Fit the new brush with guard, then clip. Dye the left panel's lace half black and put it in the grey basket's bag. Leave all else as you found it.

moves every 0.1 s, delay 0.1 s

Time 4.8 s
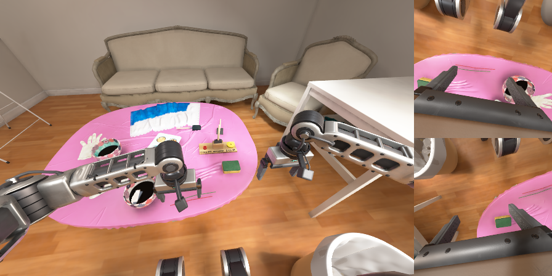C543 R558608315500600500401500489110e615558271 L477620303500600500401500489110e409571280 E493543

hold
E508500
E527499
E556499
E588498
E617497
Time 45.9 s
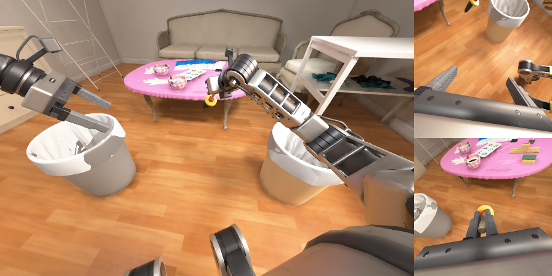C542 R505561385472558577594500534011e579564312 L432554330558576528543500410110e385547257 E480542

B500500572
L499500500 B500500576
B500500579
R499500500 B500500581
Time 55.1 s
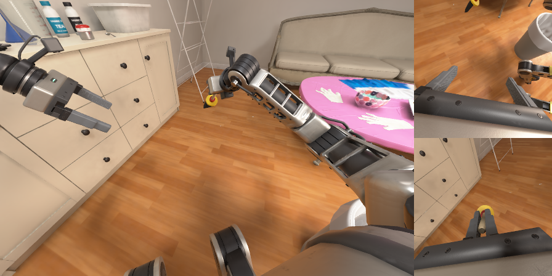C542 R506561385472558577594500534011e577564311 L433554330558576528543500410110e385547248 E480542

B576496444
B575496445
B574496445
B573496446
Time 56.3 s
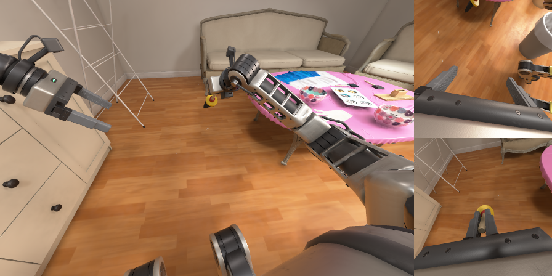C542 R506561385472558577594500534011e577564313 L433554330558576528543500410110e384547254 E480542

B557498458
B554498460
R499500500 B552498462
B549498464
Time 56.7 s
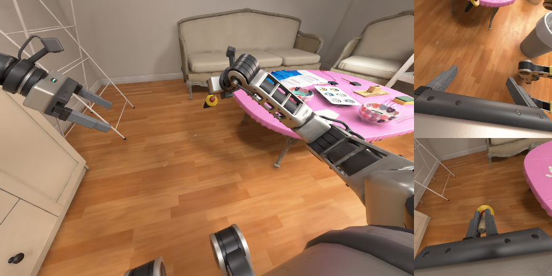C542 R506561385472558577594500534011e578564313 L433554330558576528543500410110e384547254 E480542

B546499466
B543499468
B540499470
B537499473
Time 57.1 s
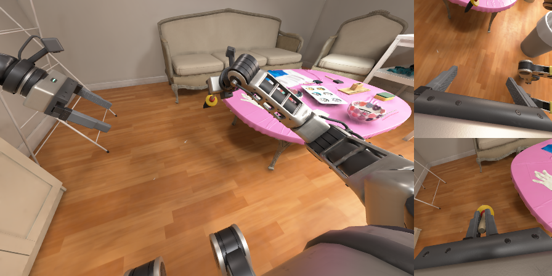C542 R506561385472558577594500534011e577564313 L433554330558576528543500410110e384547254 E480542

B534499475
B531499478
B527500480
B523500483
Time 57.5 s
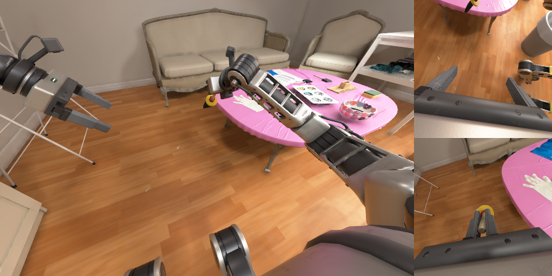C542 R506561385472558577594500534011e577564313 L433554330558576528543500410110e384547254 E480542

R499500500 L499500500 B520500486
B516500488
B512500490
L500499499 B509500493
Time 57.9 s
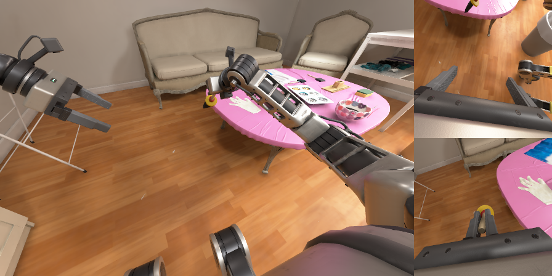C542 R506561385472558577594500534011e577564313 L433554330558576528543500410110e384547253 E480542

B506500497
hold
B505500500
B512500500
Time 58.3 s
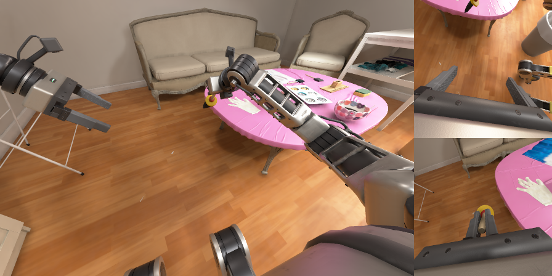C542 R506561385472558577594500534011e577564313 L433554330558576528543500410110e384547254 E480542

B521500501
B530500501
B537500501
B544500501
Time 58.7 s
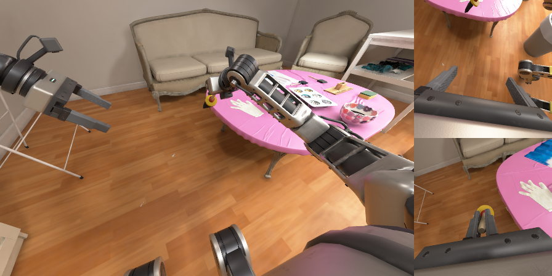C542 R506561385472558577594500534011e578564311 L433554330558576528543500410110e385547252 E480542

B550500502
B555500502
B560500502
B564500502
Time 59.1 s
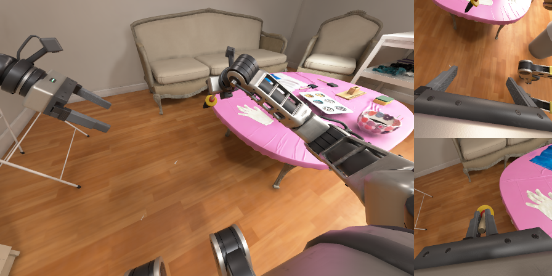C542 R506561385472558577594500534011e578564310 L433554330558576528543500410110e385547251 E480542

B567500502
B569500503
B571500503
B572500502
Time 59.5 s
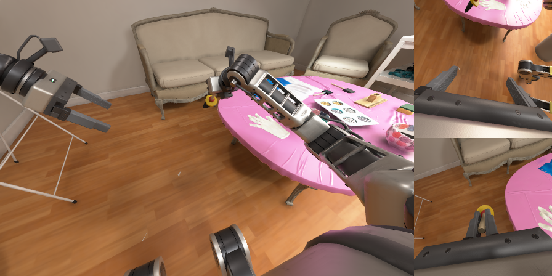C542 R506561385472558577594500534011e578564309 L433554330558576528543500410110e385547251 E480542

B571500502
B569500503
B567500503
B564500502
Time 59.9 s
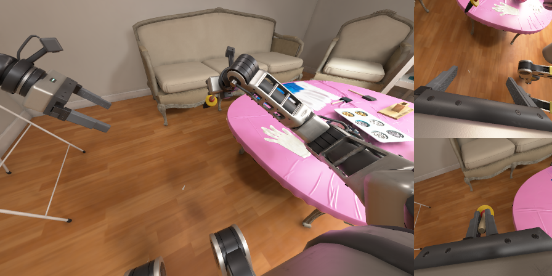C542 R506561385472558577594500534011e578564310 L433554330558576528543500410110e385547251 E480542

B560500502
B555501502
B549501502
L500500500 B543500501
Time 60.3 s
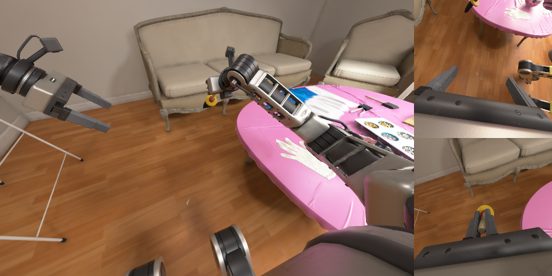C542 R506561385472558577594500534011e577564313 L433554330558576528543500410110e384547254 E480542

B536499501
B529500501
B521500501
B513500500
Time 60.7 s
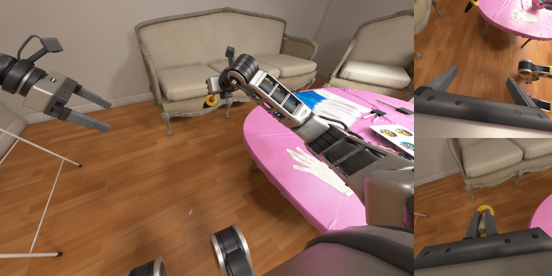C542 R506561385472558577594500534011e577564312 L433554330558576528543500410110e384547253 E480542

hold
hold
hold
B503500501
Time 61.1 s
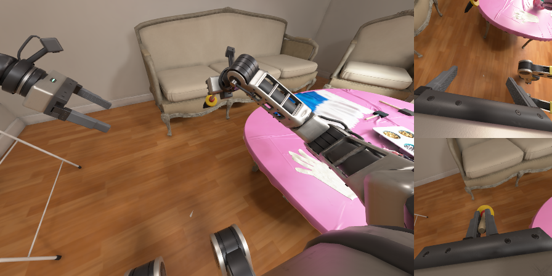C542 R506561385472558577594500534011e577564313 L433554330558576528543500410110e384547254 E480542

B511500505
B522500511
B533500517
B543501522
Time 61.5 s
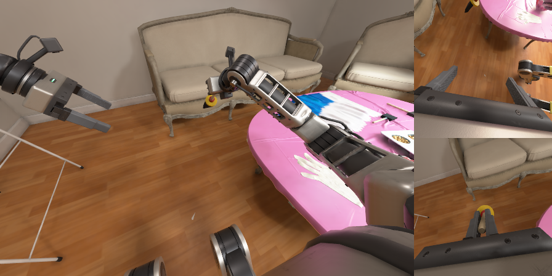C542 R506561385472558577594500534011e578564311 L433554330558576528543500410110e385547253 E480542

R499500500 B551501526
B557502529
B562502532
L499500500 B566502534
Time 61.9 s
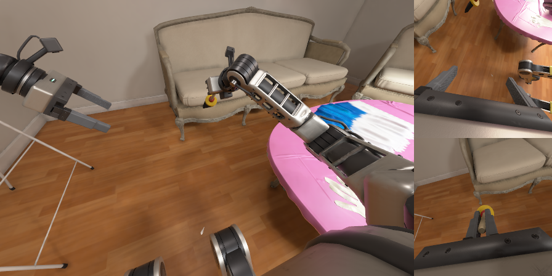C542 R506561385472558577594500534011e577564313 L433554330558576528543500410110e384547254 E480542

B567502535
B566502534
R499500500 B563502533
B558502531
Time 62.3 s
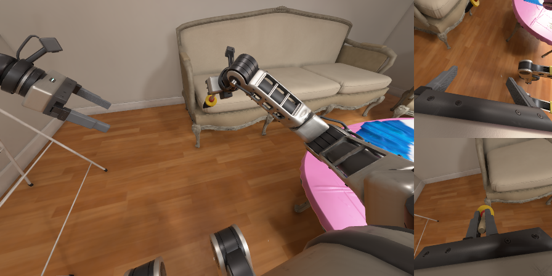C542 R506561385472558577594500534011e579564309 L432554330558576528543500410110e385547252 E480542

R500500500 B552502527
B544501523
B535500518
R502499500 L501500500 B524500513
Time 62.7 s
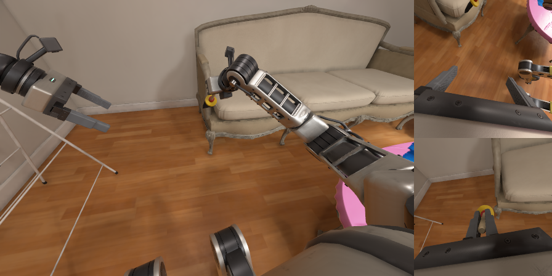C542 R506561385472558577594500534011e578564311 L433554330558576528543500410110e385547253 E480542

B513500507
R500499499 B505500501
B504500494
B507500487
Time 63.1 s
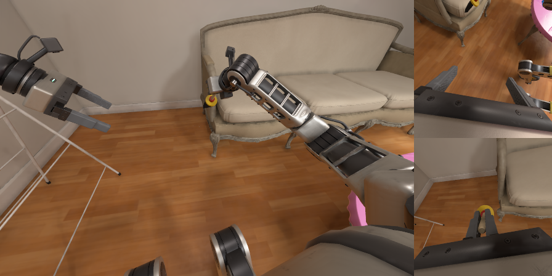C542 R506561385472558577594500534011e577564313 L433554330558576528543500410110e384547254 E480542

B512500480
B517500474
R501500500 L501500500 B522499467
B527499460
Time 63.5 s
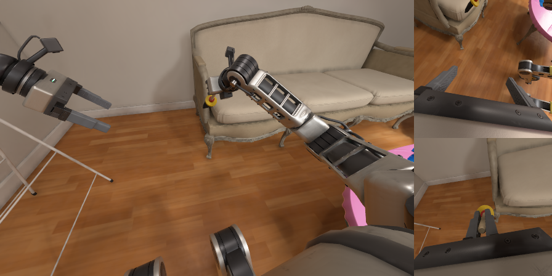C542 R506561385472558577594500534011e577564313 L433554330558576528543500410110e384547254 E480542

B530499454
R501500501 L500500501 B533499448
B536498443
B540498438
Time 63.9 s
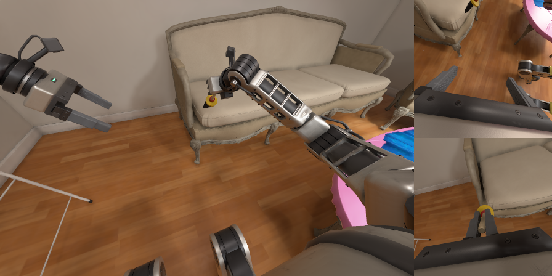C542 R506561385472558577594500534011e576564313 L433554331558576528543500410110e384547250 E480542

B543497433
B545497429
B547497426
R500500500 B549497423
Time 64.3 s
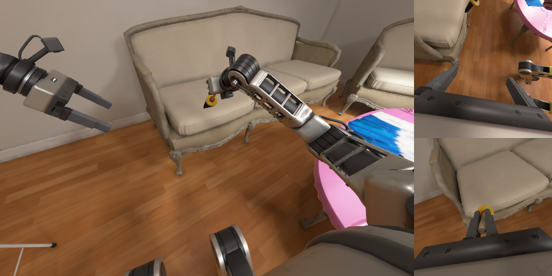C542 R506561385472558577594500534011e577564313 L433554331558576528543500410110e384547254 E480542

B551496420
L501500500 B553495417
B554496416
R501500500 B554496415
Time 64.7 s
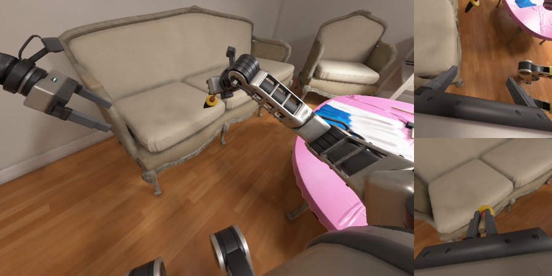C542 R507561385472558577594500534011e576564313 L433554331558576528543500410110e384547248 E480542

B553496415
B553495416
L500500500 B553496417
B553496418
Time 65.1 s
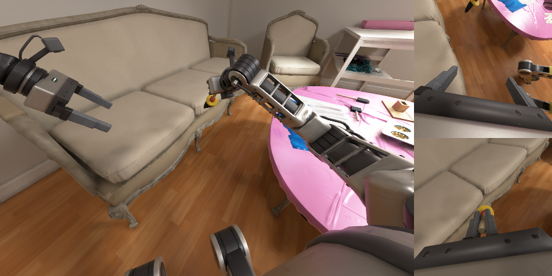C542 R507561385472558577594500534011e576564312 L433554331558576528543500410110e384547248 E480542

B551496420
R500500500 B549496423
B547497426
B544498430
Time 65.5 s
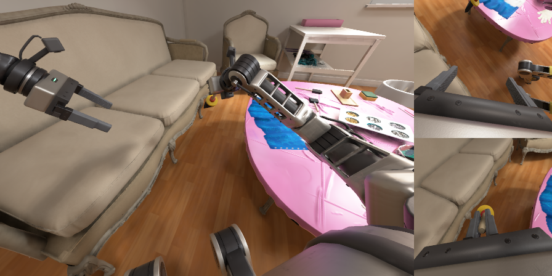C542 R507561385472558577594500534011e576564313 L433554331558576528543500410110e384547249 E480542

R499500500 B542498434
B539498439
B536498444
B532498449
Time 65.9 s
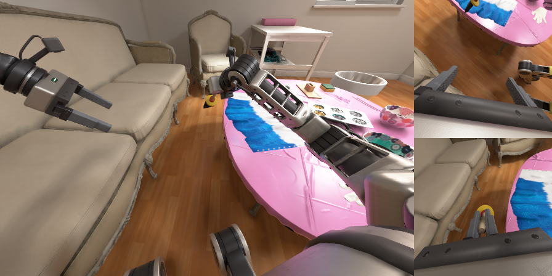C542 R506561385472558577594500534011e576564313 L433554331558576528543500410110e384547250 E480542

L499500500 B528499455
B524499462
B520499468
R499500500 B516499475
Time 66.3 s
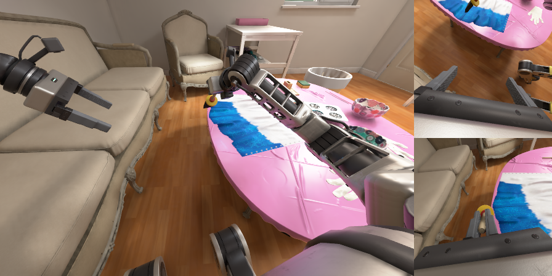C542 R506561385472558577594500534011e577564313 L433554331558576528543500410110e384547252 E480542

L500500499 B512500482
B507500489
R499499500 L499499499 B503500494
B500500489
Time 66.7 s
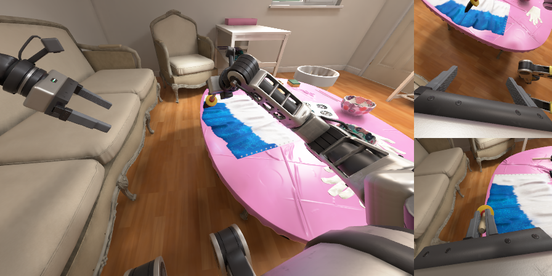C542 R506561385472558577594500534011e577564313 L433554330558576528543500410110e384547254 E480542

B500501475
R502501500 L501500501 B500500457
R502501500 B500500444
L502500501 B500500436
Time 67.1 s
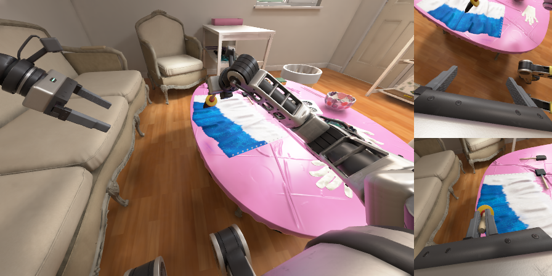C542 R506561385472558577594500534011e575564315 L433554330558576528543500410110e383547252 E480542

B500500435
B501500439
B500500449
B500500464
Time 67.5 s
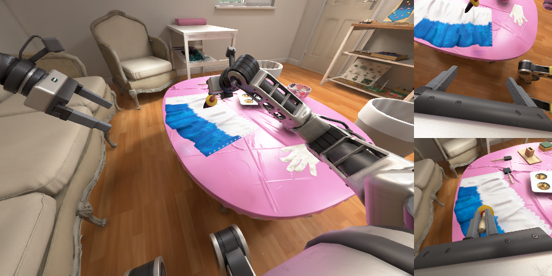C542 R506561385472558577594500534011e577564313 L433554331558576528543500410110e384547254 E480542

L499500499 B500500482
R499500500
R498500500 L498500499
hold
